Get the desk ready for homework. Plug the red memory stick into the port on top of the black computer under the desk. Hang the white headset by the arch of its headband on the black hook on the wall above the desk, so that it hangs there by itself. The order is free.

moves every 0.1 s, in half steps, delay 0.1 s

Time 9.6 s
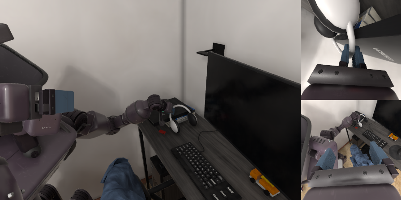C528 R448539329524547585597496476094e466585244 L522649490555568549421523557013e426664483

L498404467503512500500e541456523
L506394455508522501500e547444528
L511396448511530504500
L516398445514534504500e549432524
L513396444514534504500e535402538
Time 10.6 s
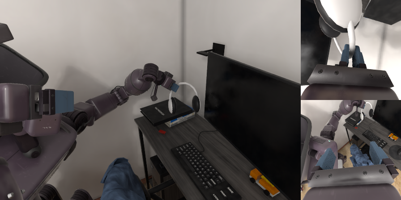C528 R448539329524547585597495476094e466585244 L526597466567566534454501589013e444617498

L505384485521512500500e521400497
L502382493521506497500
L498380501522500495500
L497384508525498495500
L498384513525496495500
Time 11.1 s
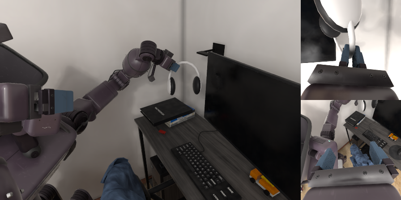C528 R448539329524547585597496476094e466585244 L527564466569557545458480589013e448592496

L498382513525494495500
L495380512525494495500
L493382511525496495500
L495384512523496493500
L496388511523496493500
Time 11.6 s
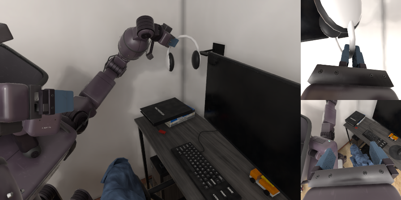C528 R448539329524547585597496476094e466585244 L526534469568543559454463580013e447570490

L496394511523496493500
L497416508519496494500
L497442505513496497500
L498472501
L500490500
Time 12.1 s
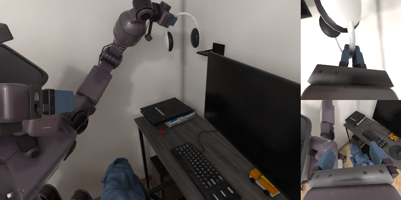C528 R448539329524547585597496476094e466585244 L526518471567534566451455574013e445558485

hold
L498498501
hold
L499498498502500496500
L511498501500502497500
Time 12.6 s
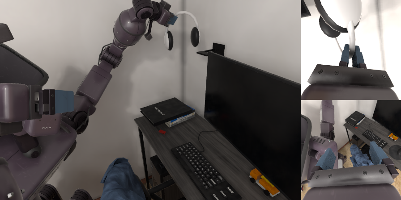C528 R448539329524547585597495476094e466585244 L526518471567534566450455574013e445558485

L534498506499506498500
L562496511497512500500
L587496515497516500500
L604498517494520500500
L611506519494520500500
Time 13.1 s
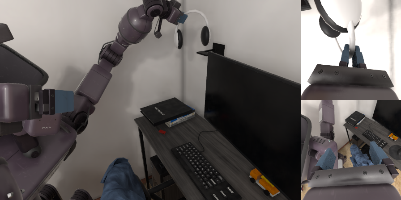C528 R448539329524547585597495476094e466585244 L543518474574537556459458581013e447553480

L591524514496516501500
L557550512497510500500
L526570506499506498500
L508578503
L502578499
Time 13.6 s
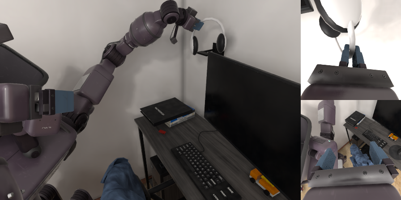C528 R448539329524547585597495476094e466585244 L557532477578538549466460585013e450557481

L500578497
L500580500
L501578502
L498566513500506500500
L492548533500516500500
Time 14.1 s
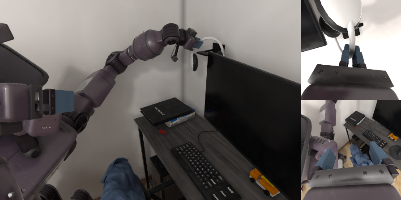C528 R448539329524547585597496476094e466585244 L557553478579539547469459586013e449571489

L487526559502526499500
L487510574500534497500
L490500572500538497500
L498498559502538499500
L508498546502538499500
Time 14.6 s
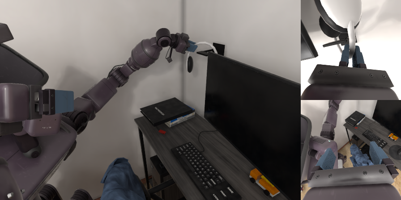C528 R448539329524547585597495476094e466585244 L555556494589539522495459591013e447593497

L514500535502538499500
L521502527502540499500
L524502522502540499500
L525502520500538500500
L524500519500536500500
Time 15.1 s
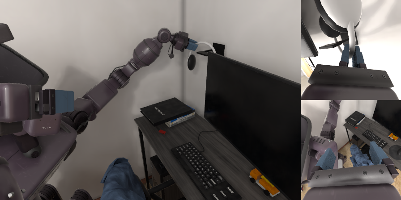C528 R448539329524547585597496476094e466585244 L561558502591539487530459586013e449591496

L520502514502534499500
L515504511502526499500
L512508508500520500500
L511506507499514498500
L508512503499510498500
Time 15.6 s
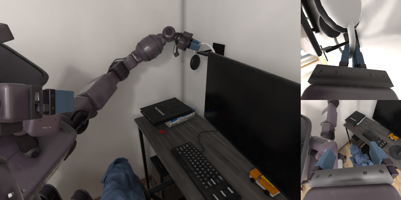C528 R448539329524547585597496476094e466585244 L564560504587539469546459578013e449577492

L504522499
L503518497500502500500
hold
hold
hold
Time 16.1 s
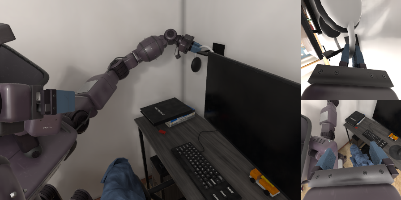C528 R448539329524547585597495476094e466585244 L565562504586539468548458577013e450577492

L500500500497500500500
hold
L500500500497498500500
L496502501494494502500e506526508
L497506500494492505500e509534508
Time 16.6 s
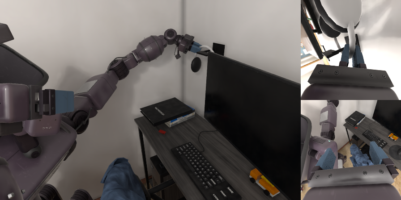C528 R448539329524547585597495476094e466585244 L565564504586541469547461579013e450579492

L500508497
L499506496
L496508498
L498506501
L500508500
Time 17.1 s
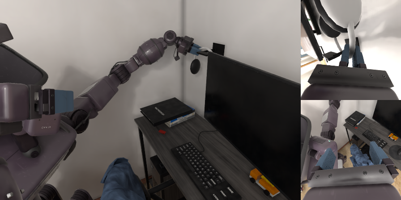C528 R448539329524547585597496476094e466585244 L565566504586541470546462580013e451585494

L499506498
L499506498
L500498500
L500498500
L500498500500500500500
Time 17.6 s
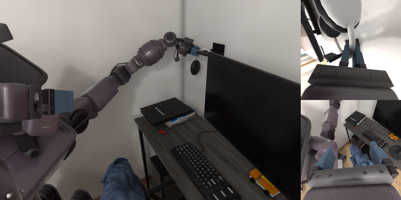C528 R448539329524547585597496476094e466586244 L565567504586541470546462580013e451586494

hold
hold
hold
L500498500500500500523
hold
hold
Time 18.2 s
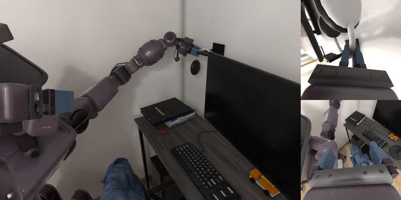C528 R448539329524547585597496476094e466585244 L565567504586541470546462580013e451587494

hold
hold
L500502500
hold
hold
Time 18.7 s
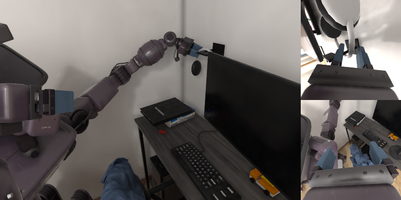C528 R448539329524547585597496476094e466586244 L565567503586541470546462580036e451587494

hold
hold
hold
L483492504
L464482510501500502504
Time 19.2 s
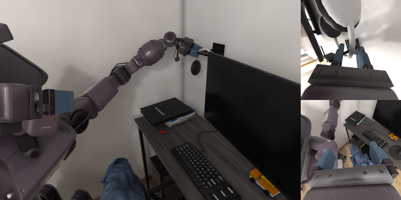C528 R448539329524547585597496476094e466585244 L563566504586541470546462580036e451588494

L449480512501498507500
L447482503497496515500
L453494485496492529500
L463504469497488542500
L468508456496484551500
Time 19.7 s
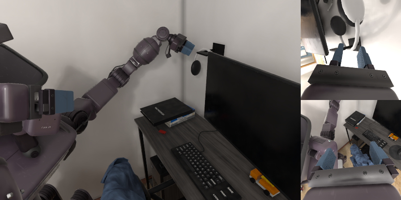C528 R448539329524547585597496476094e466585244 L552564502578556473548473584040e448589496

L467508455496484554500
L467512455496484554500
L466516458499484554500
L468524456503484553500
L468536456507486552500
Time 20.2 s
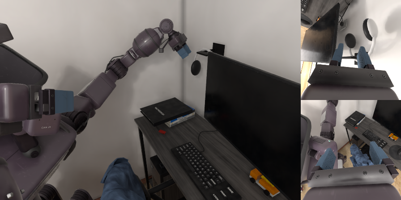C528 R448539329524547585597495476094e466585244 L543568491548586482542496591040e448574491

L468554459514488551500
L472570464520490548500
L477586470529494543500
L482598476535498538500
L487606482539502530500
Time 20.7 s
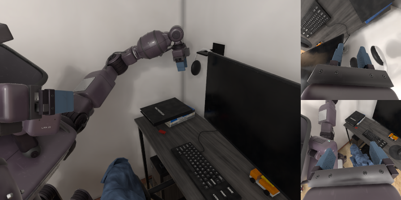C528 R448539329524547585597495476094e466585244 L536590481507599508536490593040e450569488

L491608487539506527500
L490606488536508524500
L486604483532510525500
L483604480528510526500e528486474
L481604477525510529500
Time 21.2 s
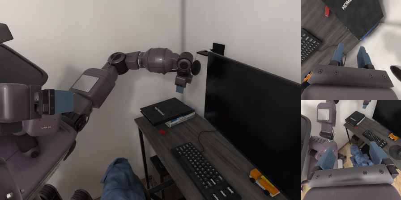C528 R448539329524547585597495476094e466585244 L533614478488593536547474584040e455566483

L474602472519510528500
L468600469513512531500
L464598467506512532500
L462596464502512533500
L459594461500512534500
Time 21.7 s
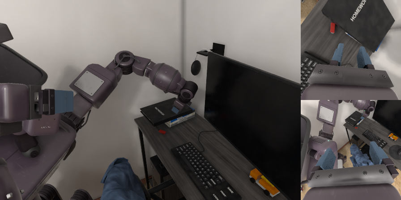C528 R448539329524547585597495476094e466585244 L524643469466581548563482575040e466564472

L458592460497510534500
L456592467496510532500
L455588478496510529500e536542477
L456574498497506521500e517542501
L459556517499502511500
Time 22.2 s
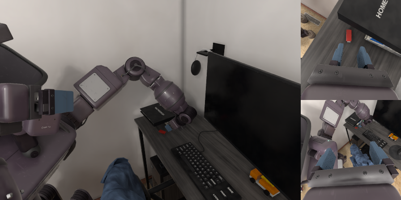C528 R448539329524547585597496476094e466586244 L513663463451571550571499570040e476572464

L465538524
L473528523
L486516514
L495506507
hold
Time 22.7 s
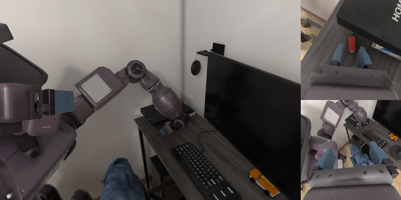C528 R448539329524547585597495476094e466585244 L508670468450571550571500570040e475574467

hold
L498502501
L498504504
L495502507
L494502508500500497500
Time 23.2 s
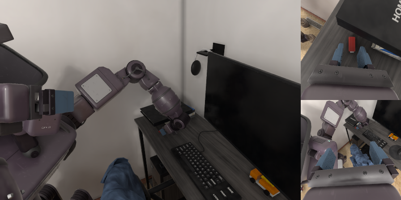C528 R448539329524547585597495476094e466585244 L507670469450571550571500570040e475574467

L494504508
L497504508
L497504508
L495504510
L494504508
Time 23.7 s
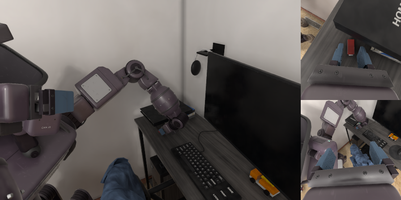C528 R448539329524547585597495476094e466585244 L506671471451571550571499570040e473575469

L494504508
L494504508
L494504508
L495504507
L498508504
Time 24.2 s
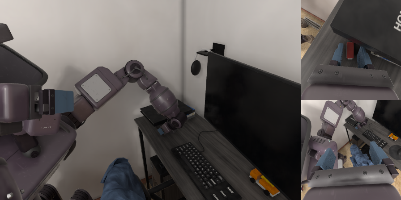C528 R448539329524547585597495476094e466585244 L504672472451571550571499570040e473575471

L498510501
L500510500
L502510499
L500500500
hold
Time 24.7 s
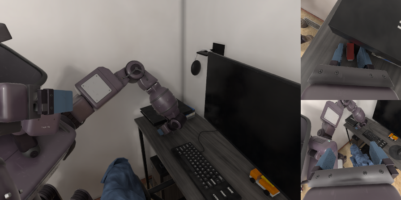C528 R448539329524547585597495476094e466586244 L504673473451571550571500570040e473575470

hold
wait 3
L502500499500500500460
hold
L503498500
hold
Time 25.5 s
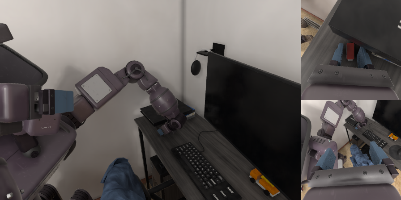C528 R448539329524547585597495476094e466585244 L504673473451571550571500570039e473575470

L500498500
hold
hold
hold
L512490490500510500500
L523480481500522500500
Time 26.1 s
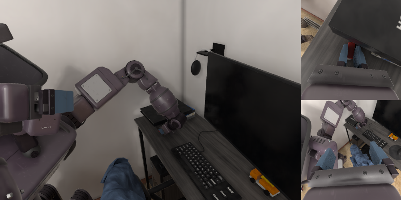C528 R448539329524547585597495476094e466585244 L505672472452571551573500569019e473575470

L529478478498538501500
L525484484500546503500
L525492486498552501500
L524496488497554503500
L521498490497556503500
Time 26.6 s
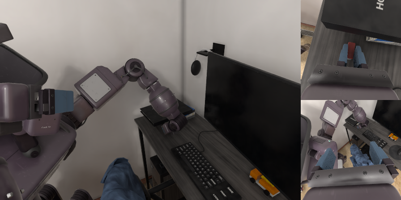C528 R448539329524547585597496476094e466585244 L511669468472572564592501539019e474571467

L521498490497556503500
L521498490498554501500
L519498489497554500500
L518500487497554500500
L518500487499554498500
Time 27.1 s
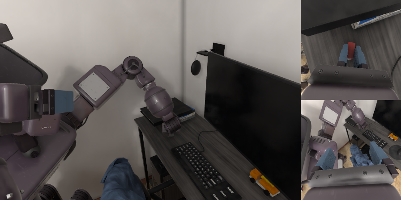C528 R448539329524547585597495476094e466585244 L517668465508573568599503485019e470569470

L518500487499556498500
L515502487500556500500e475506532
L515502484500554497500e472510535
L515502484502554496500
L514502483502554496500
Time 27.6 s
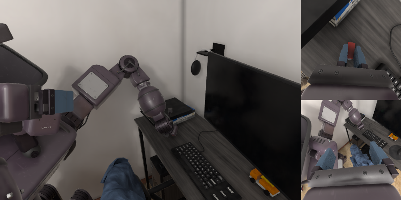C528 R448539329524547585597495476094e466585244 L522669461541572556580502440019e464570478

L513502484500554497500
L513504484499554496500
L511506485499550496500
L508512488500538497500e472528532
L503518492500526500500e487516516
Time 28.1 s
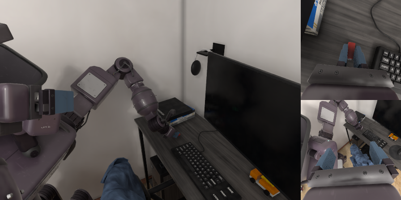C528 R448539329524547585597495476094e466585244 L524670457562571534549500413019e455576488

L500514497500514500500
L500504500
hold
hold
hold
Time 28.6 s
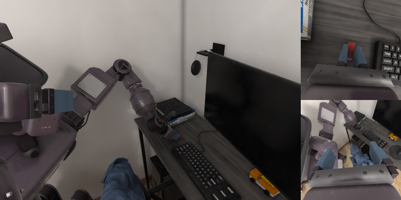C528 R448539329524547585597495476094e466585244 L524672457565571529541500409019e454577489

L501504502
L500508500
L502512499
L502512499500500500519
L500500500
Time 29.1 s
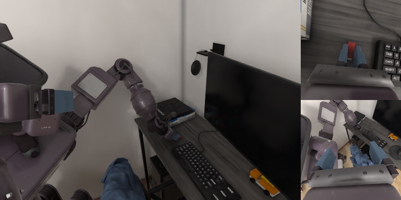C528 R448539329524547585597495476094e466585244 L525673456565571529541500409019e457576486

hold
hold
L500498500
hold
hold
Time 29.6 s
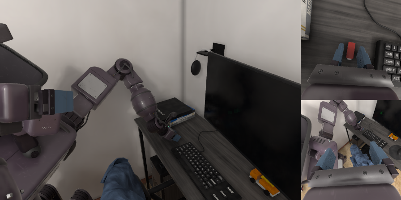C528 R448539329524547585597495476094e466585244 L525673457565571529541500409038e456576487

L501500502496500511500
L503500503491500521500
L505500503485500531500
L505500503483502538500e510464475
L506498500483502541500
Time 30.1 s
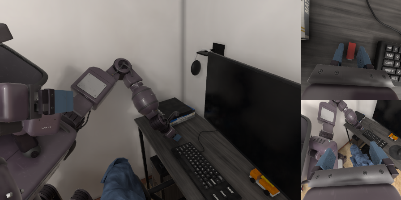C528 R448539329524547585597495476094e466585244 L525673457552583523541500409038e455573486

L507496502484500537500e527454458
L505498503484500537500e517488480
L504502505483500538500e512514498
L504504499483500541500e514522501
L504504499481502545500
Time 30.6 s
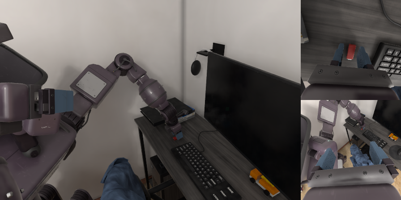C528 R448539329524547585597495476094e466586244 L527673458521597509540500408038e460570481

L504502502479502547500
L504502499480502541500
L503502497485502531500
L503502497490500522500
hold
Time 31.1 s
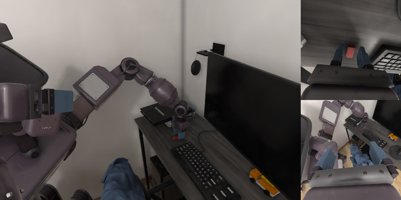C528 R448539329524547585597496476094e466585244 L528674458485599493539500408038e469574474

hold
hold
L497502500
L497506500
L497508500500500497500
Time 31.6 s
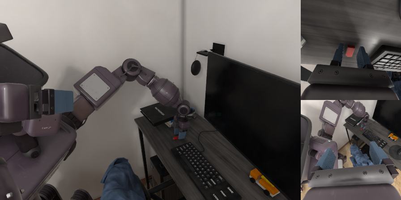C528 R448539329524547585597496476094e466585244 L528674458484598493539500408038e469574474

L500510500
L500510500
L500512500
L500508500500500500462
L500500500
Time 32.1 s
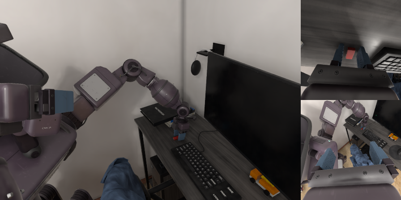C528 R448539329524547585597495476094e466585244 L528676458485599493539499408038e470574474

hold
hold
hold
hold
hold
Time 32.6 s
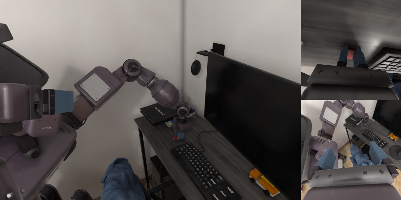C528 R448539329524547585597495476094e466585244 L528676458485599493539499408019e469574474

L501478502
L498454501503498500500
L485432505514490507500
L470428508523478515500
L461438510532468520500
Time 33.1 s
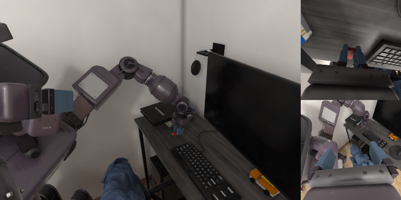C528 R448539329524547585597495476094e466585244 L524662459480598501548511413019e464570478

L455454509537464521500
L452462509539464524500
L450462509539464524500e508464469
L451462507539462522500
L450462506539462522500
